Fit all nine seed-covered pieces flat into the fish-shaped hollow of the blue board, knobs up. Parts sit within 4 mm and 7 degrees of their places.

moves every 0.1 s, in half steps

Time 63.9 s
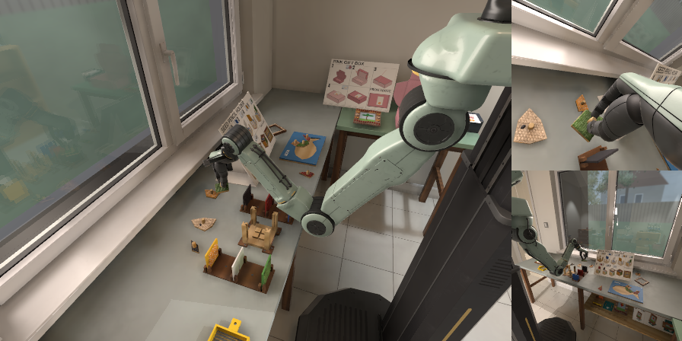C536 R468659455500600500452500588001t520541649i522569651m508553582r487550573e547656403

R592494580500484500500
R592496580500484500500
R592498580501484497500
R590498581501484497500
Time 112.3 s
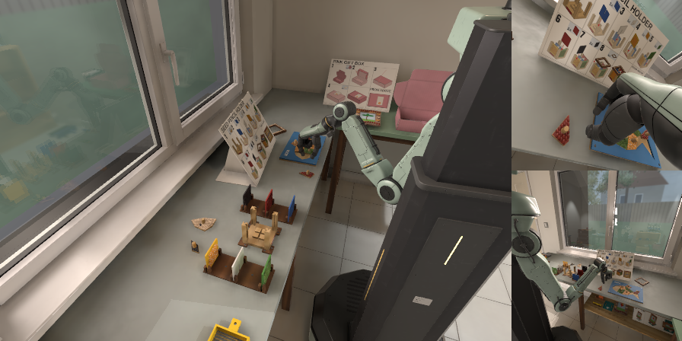C536 R556672515500600501414500551012t520534649i520578651m508552589r487548580e623664444

R503520460496452502500
R503526464498458501500
R502534474497466499500
R501542481497474499500
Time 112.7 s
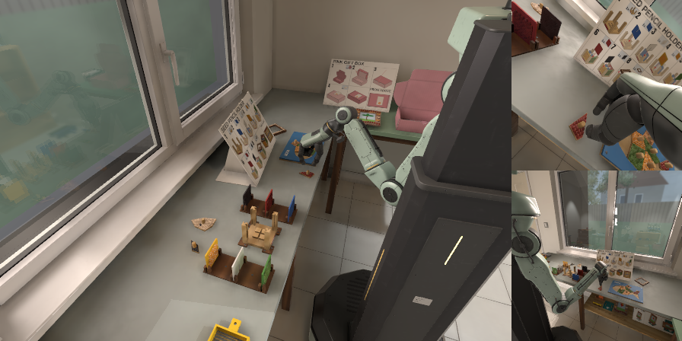C536 R556679507500600501403500523012t520534649i520578651m508552589r487548580e625665442

R500544488
R502540495500496500500
R502528499
R501518502
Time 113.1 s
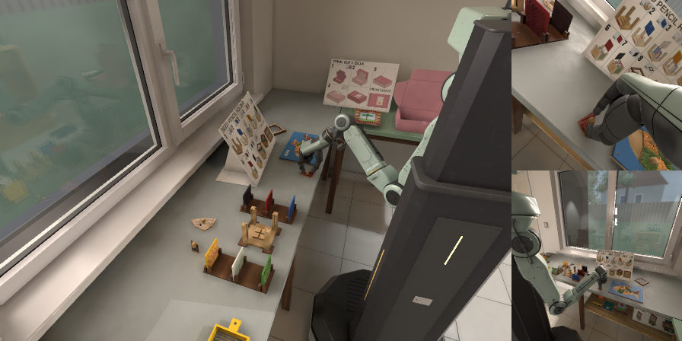C536 R556686506500600500402500519012t520534649i520578651m508552589r487548580e627666439

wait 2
R500500500
hold
Rt500501500i500497500
Rt500504500i501494500
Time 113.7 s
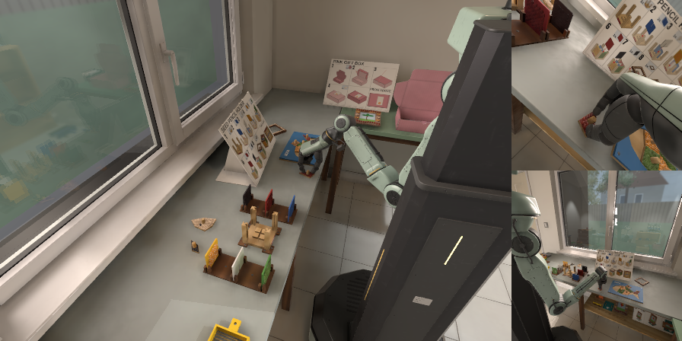C536 R556687506500600500402500519011t520535649i521577651m508552589r487548580e627666439

Ri501493500
Rt500505500i501493500
Rt500505500i501493500
Ri501493500
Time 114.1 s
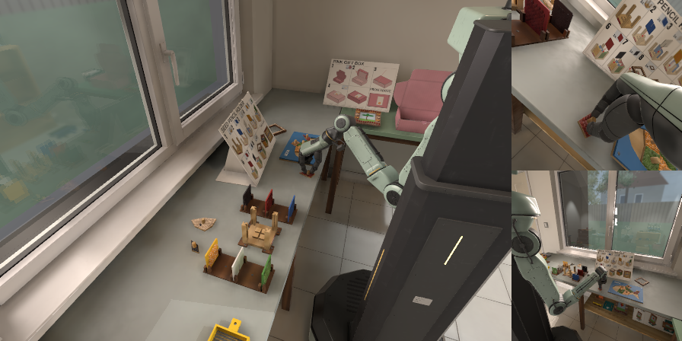C536 R556687506500600500402500519002t520540649i522569651m508552589r487548580e627666439

Rt499500500i500497499
Rt500504499i501495498m500500499r500500499
R500500500m500500497r500500497
R500490500t501507498i501495499m500500496r500500496
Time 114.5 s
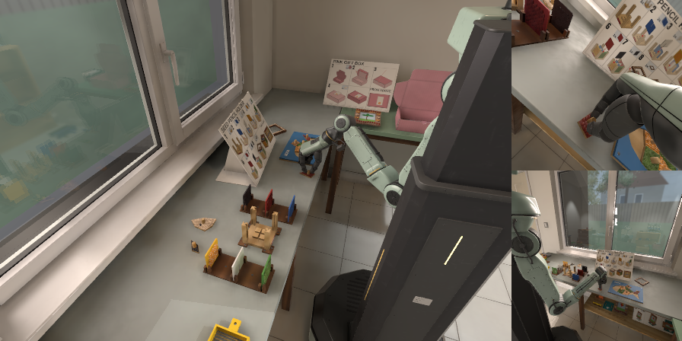C536 R556687506500600500402500519001t519540649i522568650m508552587r487548578e627666439

R500478500500502500500m500500496
R502462508500508500500m500500497r500501497
R502448517498518501500
R507448533498532501500
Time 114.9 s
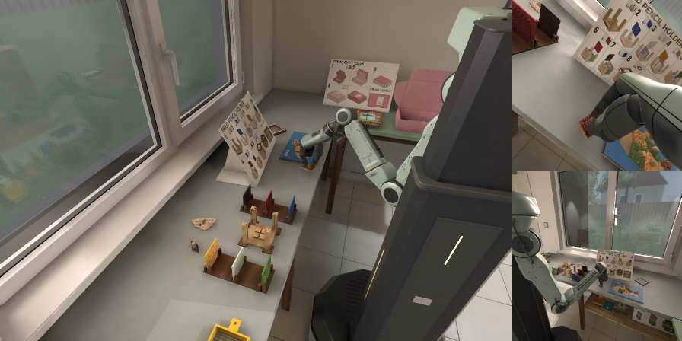C536 R557678509499600500404499529000t520541649i522568651m508552584r487549574e626665442

R510458547499546498500
R510470556499552498500
R511480558502554499500i501493498m500500499r500500499
R513488561502556499500
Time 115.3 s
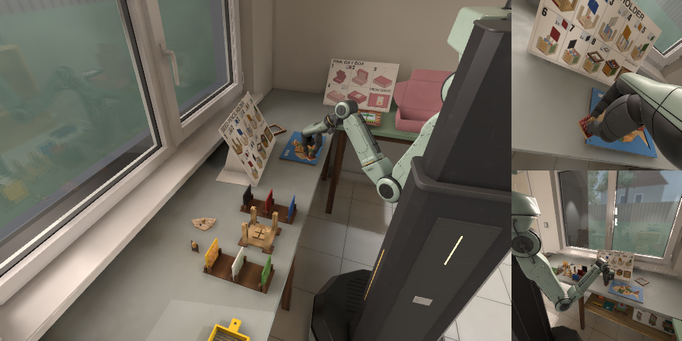C536 R559672521500600499423500564000t520541649i522568651m508552583r487549574e623664446

R514492563502556499500
R514496563502556499500
R514498563502556499500
R515500560502556499500
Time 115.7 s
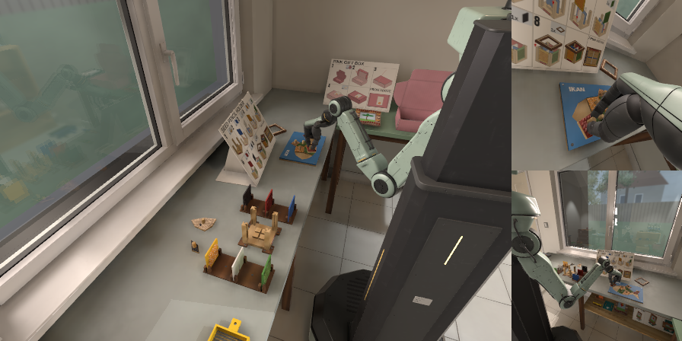C536 R563671535500600499457501590001t520540649i522568651m508552583r487549573e619662451

R515504560502556499500
R515504560502556499500
R515504560502554499500
R515506560501554497500
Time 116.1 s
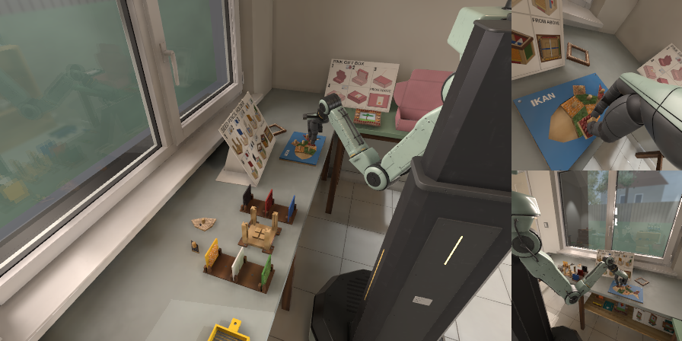C536 R566672549499600499498501600001t520540649i522568651m508552583r487549573e614659457

R516506558501556497500
R516504558503556496500
R516504555501556497500
R515504553502554499500t501505499i500494498
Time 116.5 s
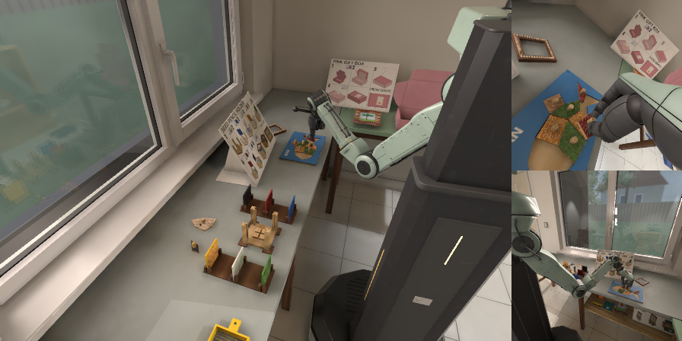C536 R570672561499600499540501592001t520540649i522568651m508552583r487549573e607652467

R515506553502554499500
R516504550502554499500
R517504548501554497500
R516504546501554497500
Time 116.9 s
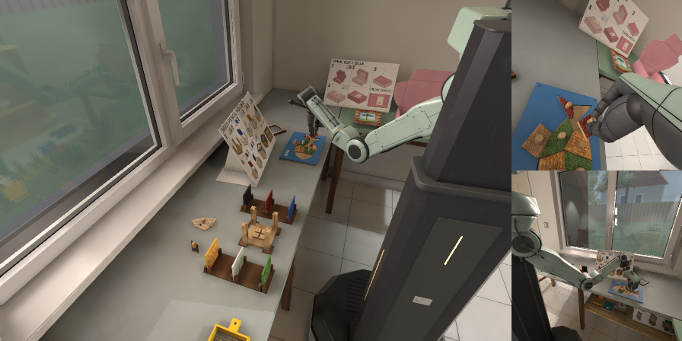C536 R573674573500600499574500567001t520540649i522568651m508552583r487549573e600642479

R515504544500552500500
R514506538500548500500
R513510532502542499500
R509518520502530499500
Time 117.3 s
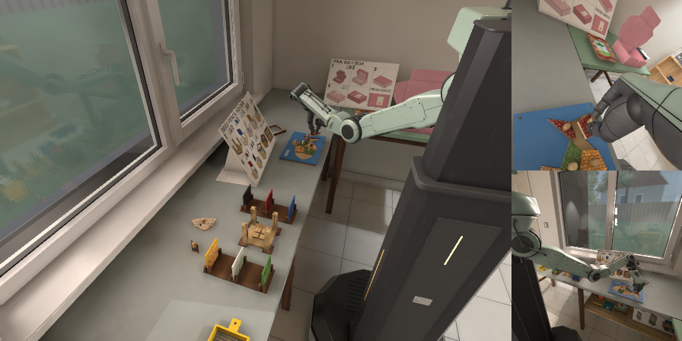C536 R576676581500600500593500538001t520540649i522568651m508552583r487549573e595628491

R504526511500520500500
R503526505500510500500
R501520502
R500512500
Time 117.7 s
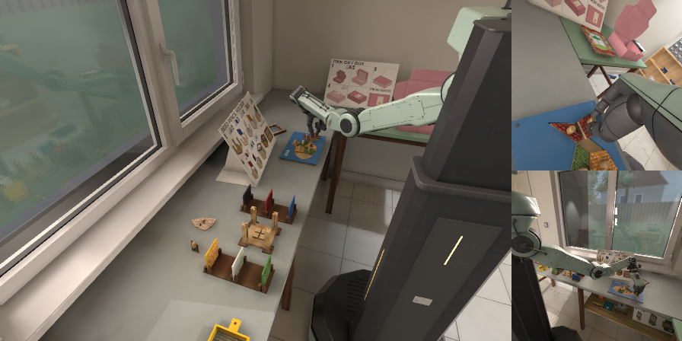C536 R577681582500600499595500532001t520540649i522568651m508552583r487549573e593624494

hold
hold
R503504501
R505510502501498502500
R503510501
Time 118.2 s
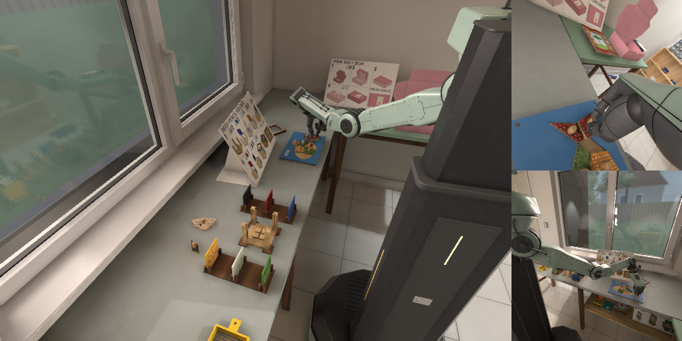C536 R577683582500600500595500533001t520540649i522568651m508552583r487549573e594624494

R498506501
R497504499
R497504499
R500504500
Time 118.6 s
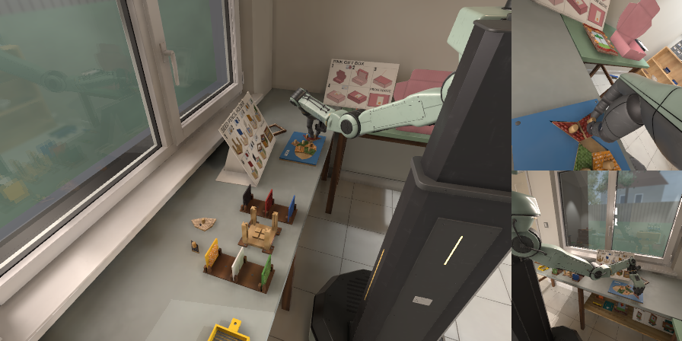C536 R577684582500600500594500533001t520540649i522568651m508552583r487549573e594624494

R501504502
R503506501
R502506499
hold
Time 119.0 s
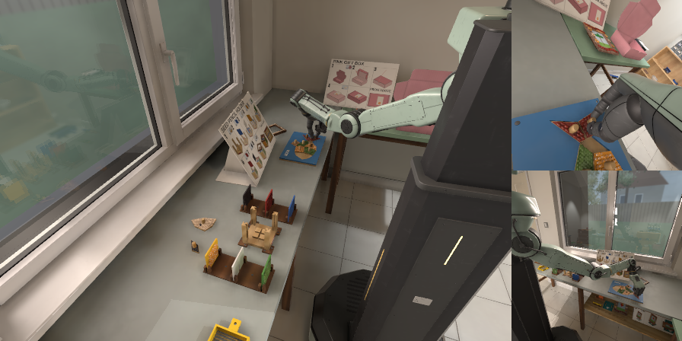C536 R577685582500600500594500533001t520540649i522568651m508552583r487549573e594624494

hold
R500500500
hold
Rt502504499i501496499
Rt500501500i500499500
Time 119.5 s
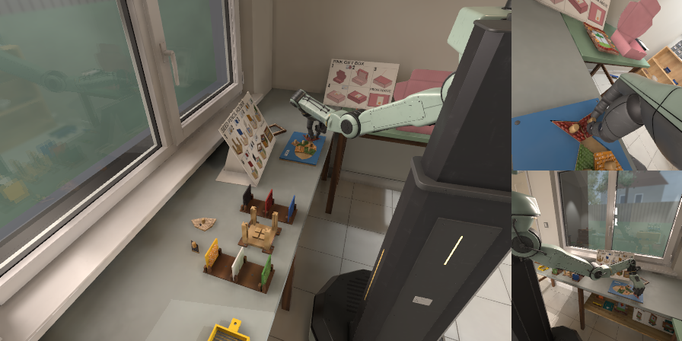C536 R577685582500600500594500533001t520540649i522568651m508552583r487549573e594624494

Rt500499500i500501500
hold
Rt500499500i500501500
Rt500499500i500501500
Rt500497500i499503500
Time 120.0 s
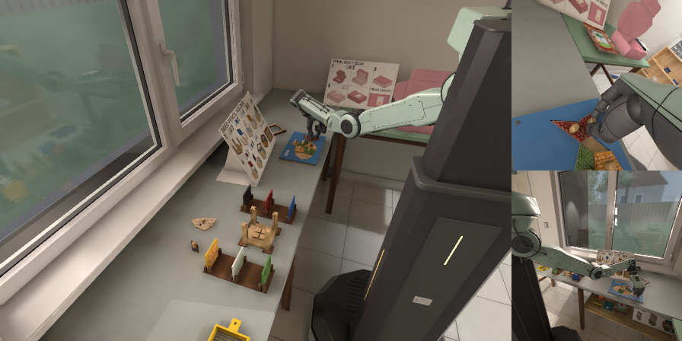C536 R577685582500600500594500533004t519538649i522569651m508552583r487549573e594624494

Rt500494499i499508499m500500502r500500502
Ri499509499m500500503r500499504
Rt500497500r500499505
Rt500501500i500503500m500500503r500499504
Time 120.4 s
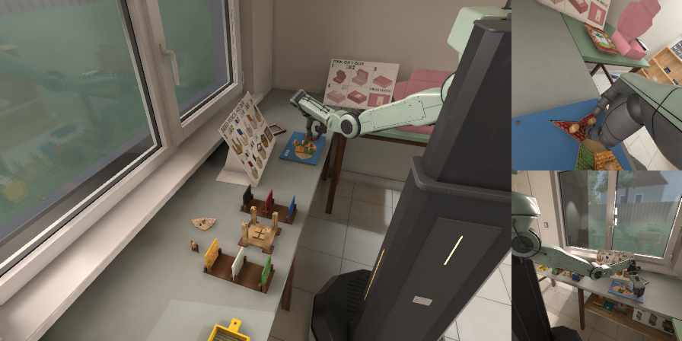C536 R577685582500600500594500533013t519532649i521578650m508552586r487548577e594624494

Rm500500503
R500498500r500500502
R500490500m500500502
R499478498
R493462492500496500500
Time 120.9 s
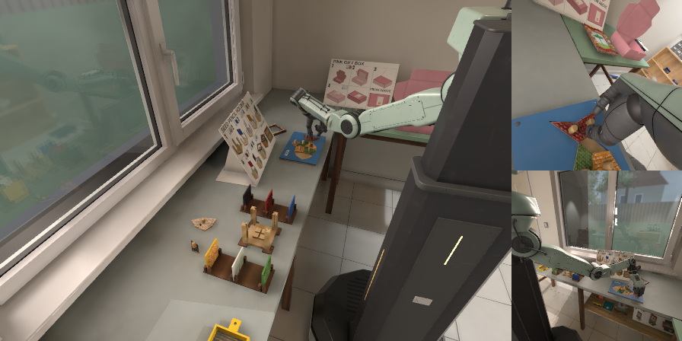C536 R577683582499600500594500533012t519534648i521578650m508552589r487548580e594625494

R483454482499488498500
R465460462499478498500
R449470444500470500500
R438478432500464500500
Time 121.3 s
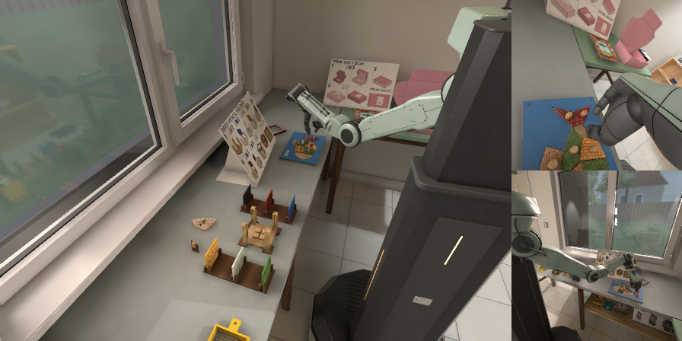C536 R570674574500600500588500547012t519534648i521578650m508552589r487548580e593632486

R431482424500460500500
R428484418499456498500
R426486415499454498500
R425488413498454501500
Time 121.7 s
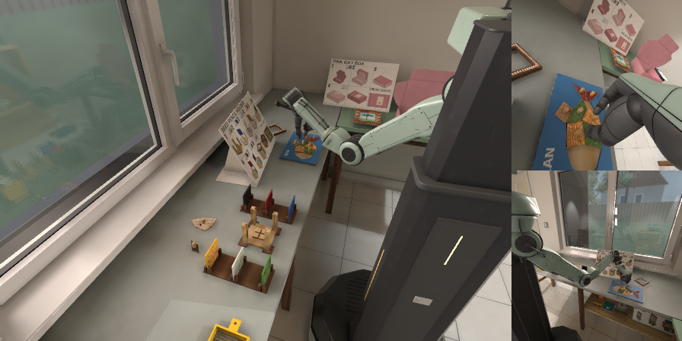C536 R554670557501600501568499573012t519534648i521578650m508552589r487548580e591642472

R425488413498456501500
R425488413498456501500
R426488415498454501500
R427488412498454501500
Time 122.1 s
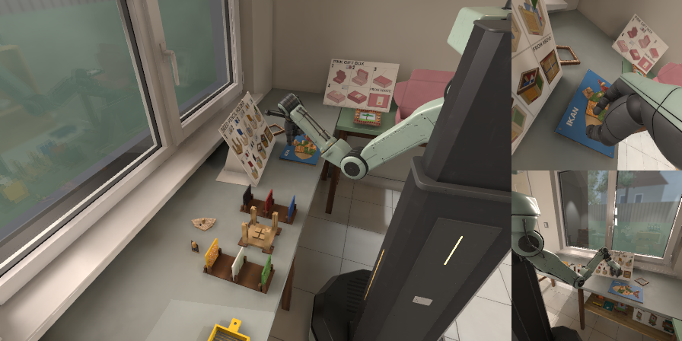C536 R538667538500600501540499592012t519534648i521578650m508552589r487548580e590648460

R429490411498454501500
R429490411498454501500
R429490411498454501500
R429490411500454500500
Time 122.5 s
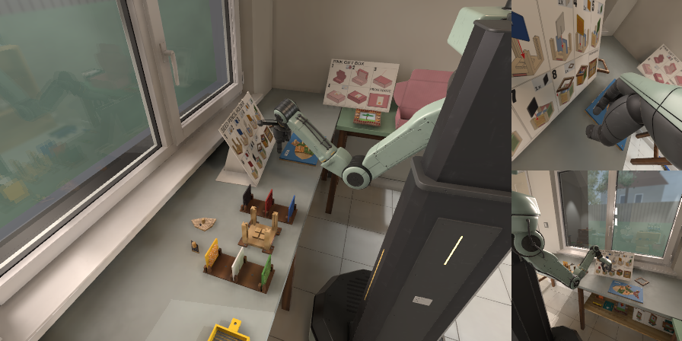C536 R522665518500600500505500600012t519534648i521578650m508552589r487548580e589651450

R431492412498454501500
R431494412498454501500
R431494412498454501500
R430494410498454501500
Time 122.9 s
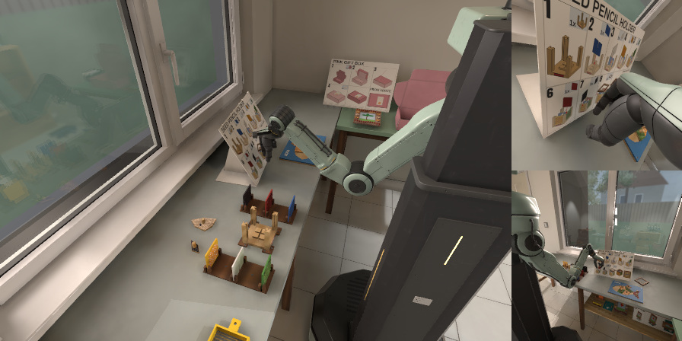C536 R506663498501600501470500595012t519534648i521578650m508552589r487548580e587652443

R432494409498452501500
R433496411498452501500
R435498410498454501500
R435500410498454501500
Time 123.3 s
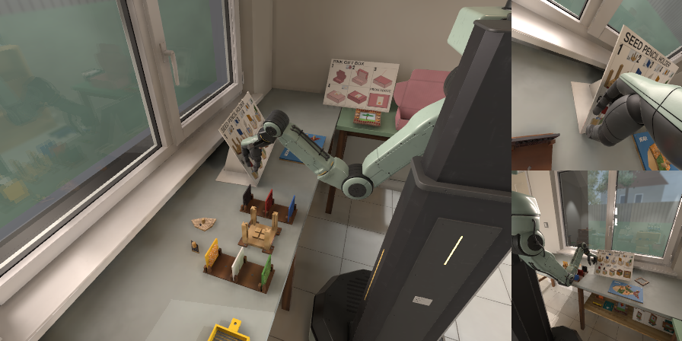C536 R492662478501600501438500579012t519534648i521578650m508552589r487548580e583651437

R435500410498452501500
R435502410496452502500
R434506408497452504500
R437508409499454503500
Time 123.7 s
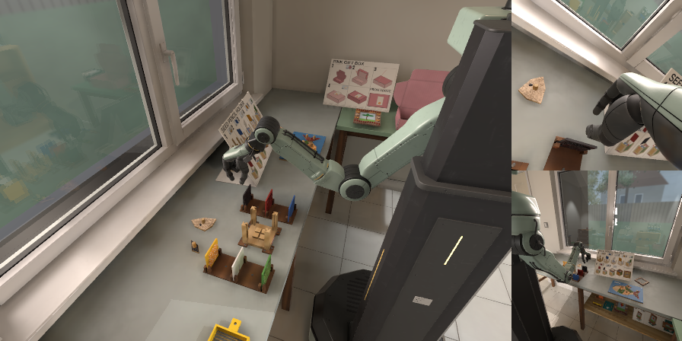C536 R477663458501600501414500551012t519534648i521578650m508552589r487548580e579648433

R437508409498454501500
R438512411498452501500
R438514411496452502500
R440518412496452502500
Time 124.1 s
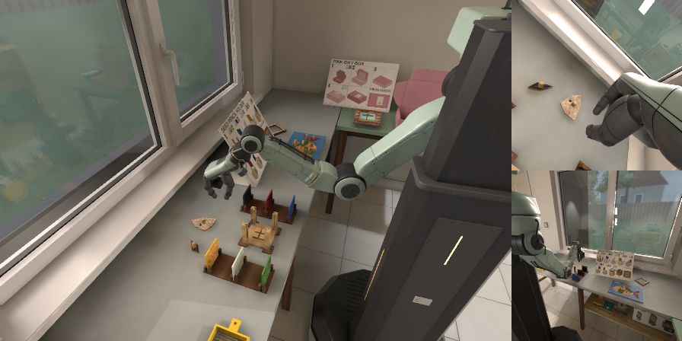C536 R463665438501600501401501517012t519534648i521578650m508552589r487548580e571643429

R443522413499454503500
R444526414499454503500
R448530417496456502500
R453534427496460502500
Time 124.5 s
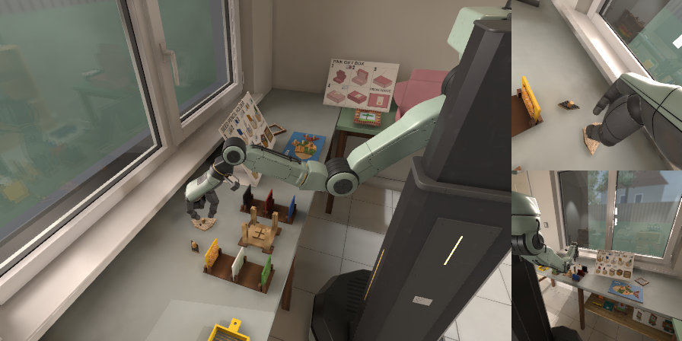C536 R451671418501600501402501482012t519534648i521578650m508552589r487548580e563635425

R461536437497466504500
R470538453499474503500
R479540466498482501500
R488540482498490501500
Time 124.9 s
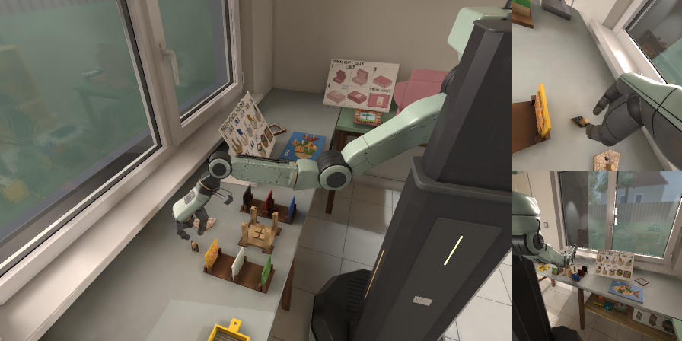C536 R444680407501600501408501461012t519534648i521578650m508552589r487548580e555627423

R495540496
R499532503499500503500
R501520502
R500510500
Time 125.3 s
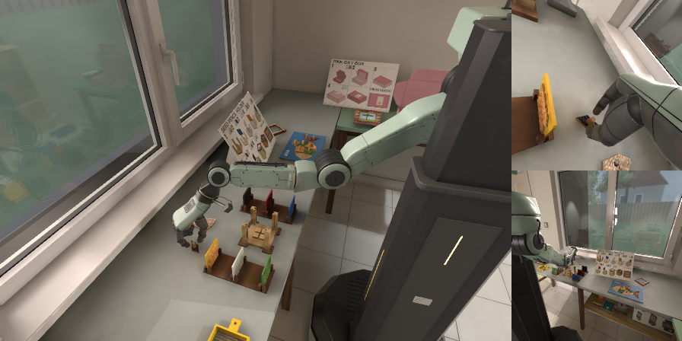C536 R444686406500600500409500459012t519534648i521578650m508552589r487548580e555626423

hold
hold
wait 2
Rt500504500i500496500
hold
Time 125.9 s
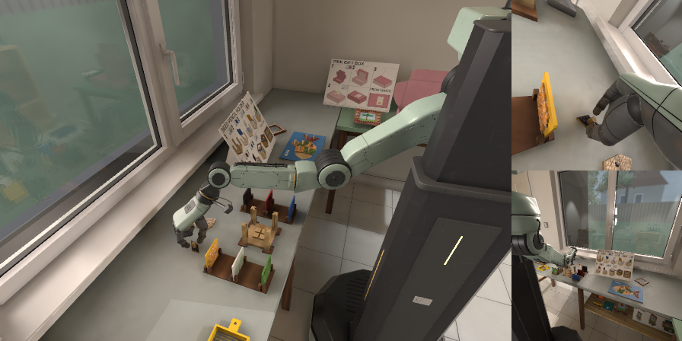C536 R443687406500600500409500460009t520536648i521576650m508552589r487548580e555626423

Rt500504500i500495500
Rt500504500i500495500
Ri501495500
Rt500503500i501495500
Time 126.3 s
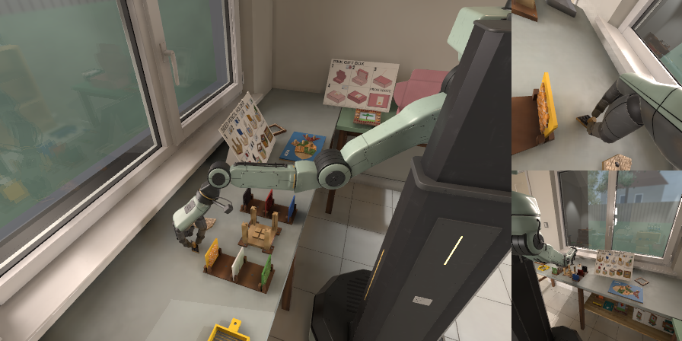C536 R443687406500600500409500460002t520540649i521571650m508552589r487548580e555626423

Rt500504500i501495500
Rt500501499i500498499
Rt500503499i500497499m500500498r500500497
Rt500505499i500495499m500500496r500500496
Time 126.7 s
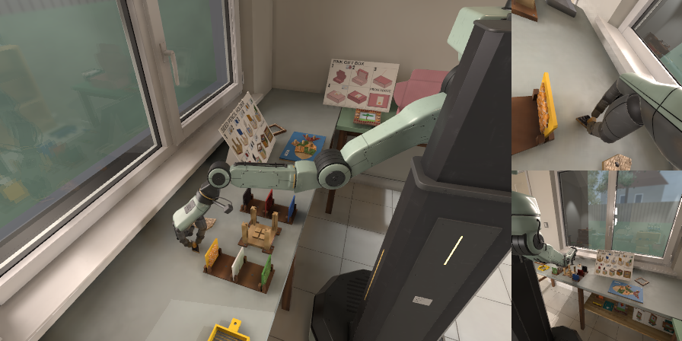C536 R443687406500600500409500460001t520541648i521570650m508552588r487548578e555626423

R500492500
R501480502i501495499m500500496r500500497
R505464504500504500500
R510450510500510500500r500501498
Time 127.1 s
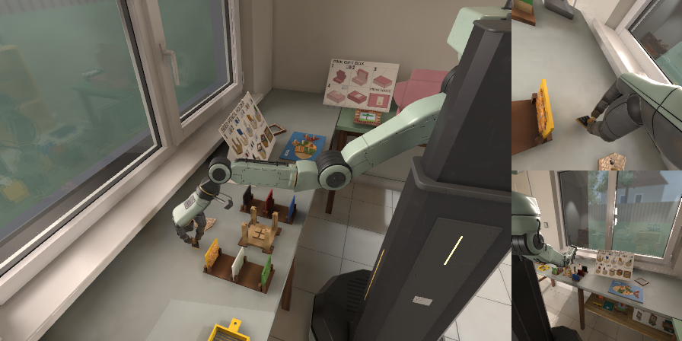C536 R444681407500600500408500462001t519541649i522569651m508552584r487548575e556627423

R520444523500518500500
R528446535499526498500
R536448549499532498500
R545450562500538500500
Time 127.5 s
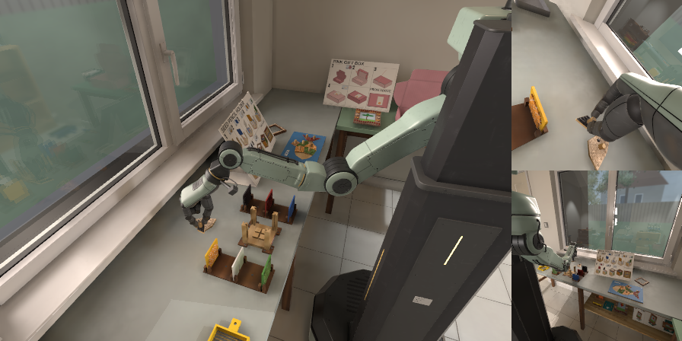C536 R451669415499600499402499482000t519541649i522569651m508552583r487549574e562634424

R553458571501544497500
R554464578501546497500
R556468581501548497500
R559476586501548497500
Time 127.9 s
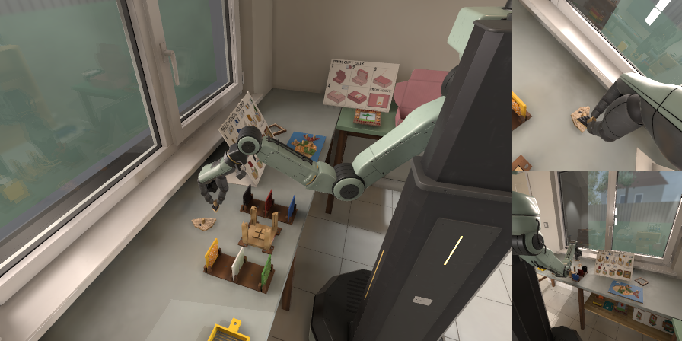C536 R463661433499600499402499518000t519541649i522569651m508552583r487549574e570642427

R561480590501546497500
R561484590501546497500
R560488593503546496500
R560492593503546496500
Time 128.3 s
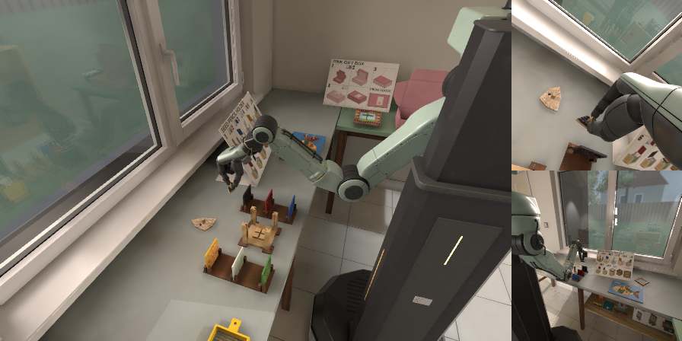C536 R477658453499600499414500550000t519541649i522569651m508552583r487549574e576647431

R562496593501546497500
R563498595501546497500
R563502595501546497500
R563502595502544499500
